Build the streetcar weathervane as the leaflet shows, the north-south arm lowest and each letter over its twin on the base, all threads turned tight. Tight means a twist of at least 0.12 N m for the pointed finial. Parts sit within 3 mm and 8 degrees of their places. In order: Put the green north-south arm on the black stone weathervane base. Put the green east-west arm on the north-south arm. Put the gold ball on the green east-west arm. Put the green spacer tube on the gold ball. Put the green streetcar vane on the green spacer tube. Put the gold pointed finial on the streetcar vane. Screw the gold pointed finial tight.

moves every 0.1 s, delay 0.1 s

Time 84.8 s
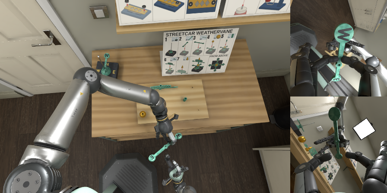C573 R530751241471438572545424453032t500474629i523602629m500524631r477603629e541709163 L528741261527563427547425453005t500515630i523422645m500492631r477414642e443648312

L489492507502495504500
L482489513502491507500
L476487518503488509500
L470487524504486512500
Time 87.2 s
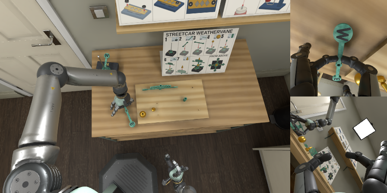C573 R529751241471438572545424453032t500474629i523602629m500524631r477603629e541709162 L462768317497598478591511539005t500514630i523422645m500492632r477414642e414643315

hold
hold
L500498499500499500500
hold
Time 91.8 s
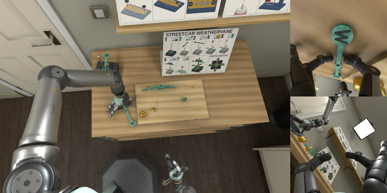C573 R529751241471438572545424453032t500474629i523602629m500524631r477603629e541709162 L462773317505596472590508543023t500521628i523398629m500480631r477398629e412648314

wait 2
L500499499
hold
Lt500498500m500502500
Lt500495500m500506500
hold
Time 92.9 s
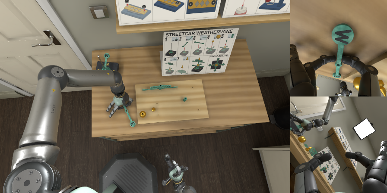C573 R529751241471438572545424453032t500474629i523602629m500524631r477603629e541709162 L462773317505596472590508543011t500516629i523398629m500488631r477398629e412647314

Lt500496499m500503499
Lt500498498i500501501m500505496r500501501
Lt500493494i500505504m500514490r500505504
Lt500488491i500506505m500521484r500506505
Lt500487491i500506505m500522484r500506505
Lt500486492i500506505m500522485r500506505
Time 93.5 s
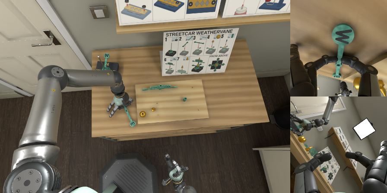C573 R529751241471438572545424453032t500474629i523602629m500524631r477603629e541709162 L462773317505596472590508543006t500515628i523401632m500491630r477401632e412647314

L500496498i500506505r500506505
L500494498t500486491i500506505r500507505
L500490499i500507505r500507504
L500486499r500507504
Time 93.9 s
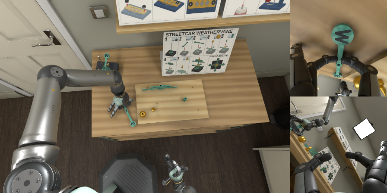C573 R529751241471438572545424453032t500474629i523602629m500524631r477603629e541709162 L462772317505596472590508543005t500514629i523405636m500491630r477406637e412647314

L500483499r500507504
L500483499i500502501r500507504
L500485499i500503501r500507504
L500488498
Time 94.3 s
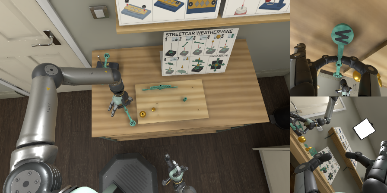C573 R529751241471438572545424453032t500474629i523602629m500524631r477603629e541709162 L462766317505596472590508543005t500514629i523412640m500491631r477416642e409643314

L500493498i500504502
Li500506503
hold
hold
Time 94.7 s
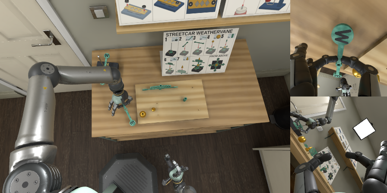C573 R529751241471438572545424453032t500474629i523602629m500524631r477603629e541709162 L462763317505596472590508543005t500514629i523416642m500491631r477420645e408642314

L498487500500498500500i500504502r500501500
L494473502500497500500
L485460506500496500500
L476453511501496500500
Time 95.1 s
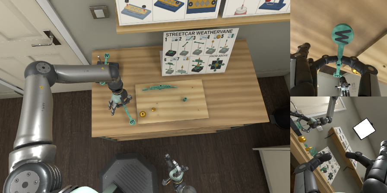C573 R529751241471438572545424453032t500474629i523602629m500524631r477603629e541709162 L461758318506596472589508545005t500514629i523421645m500491631r477422645e404639314

L469452515501496500500
L466454517501496500500
L467455517500493500500
L467455517500490501500
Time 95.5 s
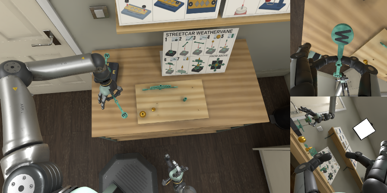C573 R529751241471438572545424453032t500474629i523602629m500524631r477603629e541709162 L448738325508596474586507551005t500514629i523422645m500491631r477422645e388630309

L467454519500486501500
L469456519500484501500
L474460519500483501500
L480466518500484500500
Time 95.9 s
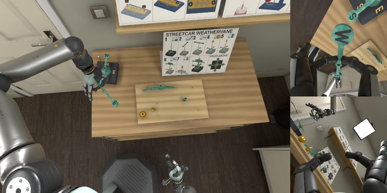C573 R529751241471438572545424453032t500474629i523602629m500524631r477603629e541709163 L434718333512596477574507567005t500514629i523422645m500491631r477422645e374627302

Re500500500 L485471519499484500500e496489497
L487474523499484500500e503483500
L489473529499483500500e505481503
L490475537499482499500e514481508
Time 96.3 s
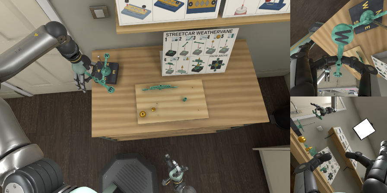C573 R529751241471438572545424453032t500474629i523602629m500524631r477603629e541709162 L427706343518596480555507583005t500514629i523422645m500491631r477422645e371623299

L493478547500481499500
L497485554500482499500
L501493555500484498500
L504502547501487498500
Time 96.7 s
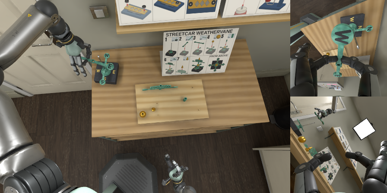C573 R529751241471438572545424453032t500474629i523602629m500524631r477603629e541709162 L424697363525596485530507595005t500514629i523422645m500491631r477422645e381615305

L505508537501490499500
L504511525501493500500
L503510515501495500500
L501506505
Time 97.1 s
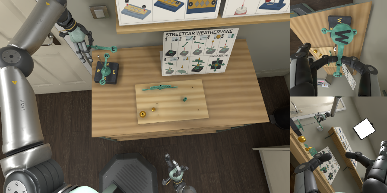C573 R529751241471438573545424453032t500474629i523602629m500524631r477603629e541709162 L426699381529595490514506599005t500514629i523422645m500491631r477422645e401616313

L500502500501499500500
L500499498
hold
hold
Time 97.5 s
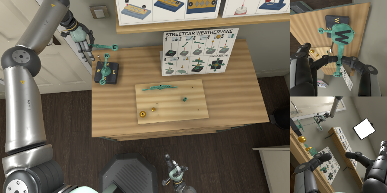C573 R529751241471438573545424453032t500474629i523602629m500524631r477603629e541709162 L426702383529595491512506599005t500514629i523422645m500491631r477422645e403618314

hold
L501498497
hold
L501497497
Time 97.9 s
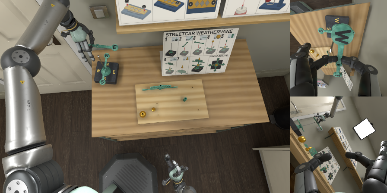C573 R529751241471438573545424453032t500474629i523602629m500524631r477603629e541709162 L427702383529595491512506599005t500514629i523422645m500491631r477422645e403618314

hold
L501498497
hold
L499500495
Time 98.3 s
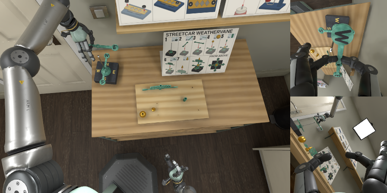C573 R529751241471438572545424453032t500474629i523602629m500524631r477603629e541709162 L427701383529595491512506599005t500514629i523422645m500491631r477422645e403618314

L498501491
L496504486500500499500
L495508482501500498500
L495511481
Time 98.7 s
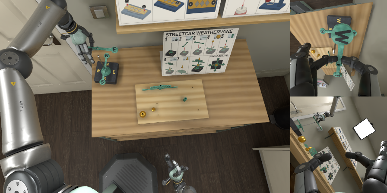C573 R529751241471438572545424453032t500474629i523602629m500524631r477603629e541709162 L426703379530595491512506599005t500514629i523422645m500491631r477422645e397618312

L497511486
L500510492
L501508496
L501504498
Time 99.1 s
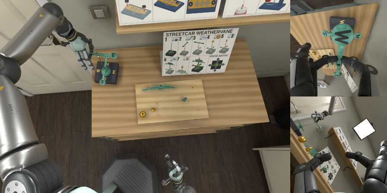C573 R529751241471438572545424453032t500474629i523602629m500524631r477603629e541709162 L424709375530595492512505599005t500514629i523422645m500491631r477422645e387620309

L500500498
hold
L499498497
hold
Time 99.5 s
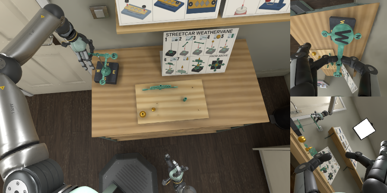C573 R529751241471438572545424453032t500474629i523602629m500524631r477603629e541709162 L424710375530595492512505599005t500514629i523422645m500491631r477422645e387621309

hold
L500499499
L499498499
hold
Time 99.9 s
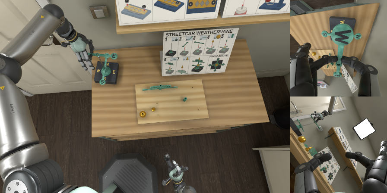C573 R529751241471438573545424453032t500474629i523602629m500524631r477603629e541709162 L424710375530595491512505599005t500514629i523422645m500491631r477422645e387621309

hold
hold
hold
L500500498
L500501498
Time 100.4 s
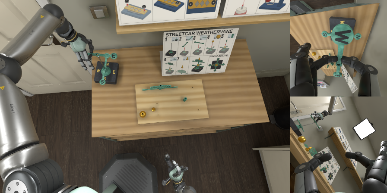C573 R529751241471438572545424453032t500474629i523602629m500524631r477603629e541709162 L424710375530595492512505599005t500514629i523422645m500491631r477422645e387621309

L500502498
L500503498
L500503498
L500503498
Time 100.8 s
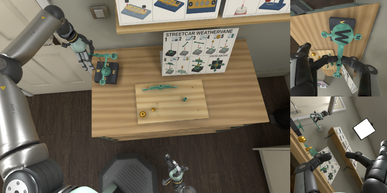C573 R529751241471438572545424453032t500474629i523602629m500524631r477603629e541709162 L424711375531595492512505599005t500514629i523422645m500491631r477422645e387622309

L500504498
L499504498
L499503498
hold
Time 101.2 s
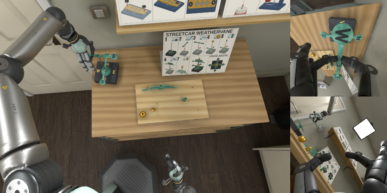C573 R529751241471438573545424453032t500474629i523602629m500524631r477603629e541709162 L424713375530595491512505599005t500514629i523422645m500491631r477422645e388622309

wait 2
L499500498
L499504498
L499510498
L499516498
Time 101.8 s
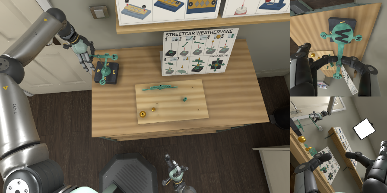C573 R529751241471438572545424453032t500474629i523602629m500524631r477603629e541709162 L424715375530595492512505599005t500514629i523422645m500491631r477422645e388623309

L499522498
L499528498
L499532498
L499533498500499499500
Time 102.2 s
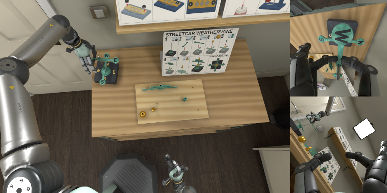C573 R529751241471438573545424453032t500474629i523602629m500524631r477603629e541709162 L424725375530595491512505599005t500514629i523422645m500491631r477422645e390627310

L499533498
L499533498
L499530499
L499526498
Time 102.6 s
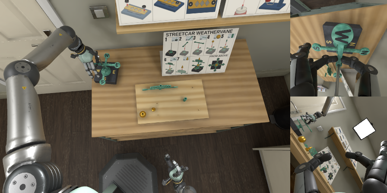C573 R529751241471438573545424453032t500474629i523602629m500524631r477603629e541709162 L424740375531595491512505599005t500514629i523422645m500491631r477422645e394635311

L499520498
L499514498
L499508499
hold
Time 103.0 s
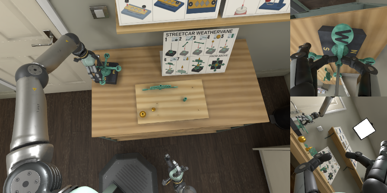C573 R529751241471438573545424453032t500474629i523602629m500524631r477603629e541709162 L424750375531595491512505599005t500514629i523422645m500491631r477422645e398641312

hold
hold
Lt500492495m500513492
L500498498t500499500m500502500
L499498498t500501500m500499500
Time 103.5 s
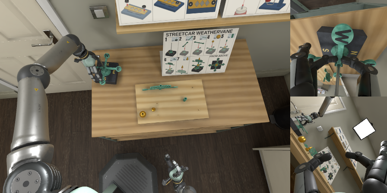C573 R529751241471438572545424453032t500474629i523602629m500524631r477603629e541709162 L424751375531595491512505599005t500514629i523422645m500491631r477422645e398642312

L498498499
L496494499t500501499m500499499
L493488500t500502499
L488479502t500505500i500498499m500496500r500498499
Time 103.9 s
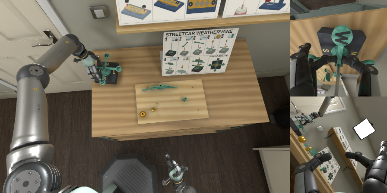C573 R529751241471438572545424453032t500474629i523602629m500524631r477603629e541709162 L423750375531595492512505599008t500516629i523422645m500490631r477422645e398642312

L484471501500499500500t500507500i500487493m500491500r500488493
L484468493499493499500t500510500i500486492m500488500r500486492
L488469483499486498500t500511500i500486492m500487500r500486492
L498479470499482497500t500512500i500487491m500487500r500488492
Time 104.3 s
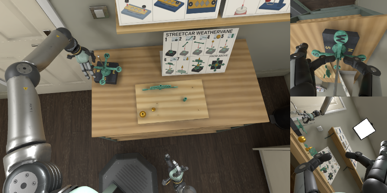C573 R529751241471438572545424453032t500474629i523602629m500524631r477603629e541709162 L417739375532594493507505600021t500522629i523413641m500483631r477414640e390635310

L508488459499480497500t500512505i500489491m500487502r500490493
L517496453499479497500t500511508i500493494m500488505r500492493
L525500449499477497500t500507506i500495496
L532503447499475497500t500503502m500496503r500498498
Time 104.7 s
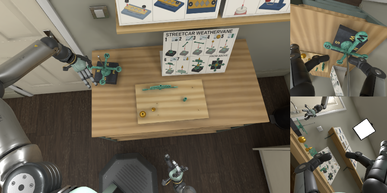C573 R529751241471438572544424453032t500474629i523602629m500524631r477603629e541709162 L418734363536593501481506598045t500533630i523401633m500470632r477401632e366631296

L535505448500473496500
L539507452500471496500r500498498
L543508455500470496500r500496496
L546508461501471496500
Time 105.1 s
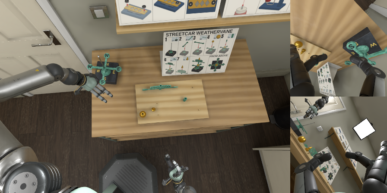C573 R529751241471438572545424453032t500474629i523602629m500524631r477603629e541709162 L434737339536592518441507580056t500537635i523397629m500464636r477401632e357631286

L549508464501472496500r500496496
L550508466502475497500
L551509467503478497500e554515541
L549510467504484497500
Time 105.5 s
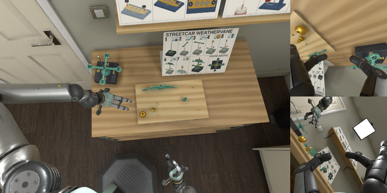C573 R529751241471438573545424453032t500474629i523602629m500524631r477603629e541709162 L455741323529589535414509550055t500537634i523398629m500464636r477402633e368634297

L547510466505490498500r500496496
L546514463505495498500
L545516464506499497500e565530516
L538519471506500497500e556529507
